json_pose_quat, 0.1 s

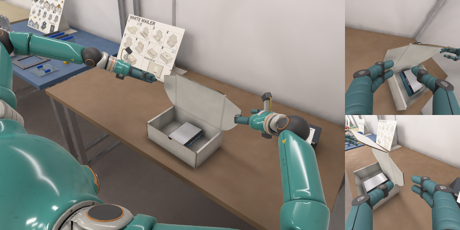R 643 -226 1066, 52 70 -48, 80 -60 -1, 37, tips 0 -27 145, 12 27 147, -12 27 147. L 599 171 1074, 67 -62 -42, -47 -78 41, 37, tips 0 28 145, 12 -26 147, -12 -27 147. Base. Camera -25 -481 1577, 60 52 -60, 66 -75 1
{"right": {"position": [0.643, -0.226, 1.066], "rotation": [0.231, -0.770, -0.384, -0.454], "gripper": 0.037, "thumb": [0.000, -0.027, 0.145], "index": [0.012, 0.027, 0.147], "middle": [-0.012, 0.027, 0.147]}, "left": {"position": [0.599, 0.171, 1.074], "rotation": [0.309, 0.834, -0.115, 0.443], "gripper": 0.037, "thumb": [0.000, 0.028, 0.145], "index": [0.012, -0.026, 0.147], "middle": [-0.012, -0.027, 0.147]}, "base": [0.000, 0.000, 0.000]}

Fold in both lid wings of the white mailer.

{"right": {"position": [0.648, -0.227, 1.067], "rotation": [0.238, -0.763, -0.393, -0.455]}, "left": {"position": [0.609, 0.179, 1.071], "rotation": [0.294, 0.827, -0.171, 0.448], "index": [0.012, -0.026, 0.146]}}
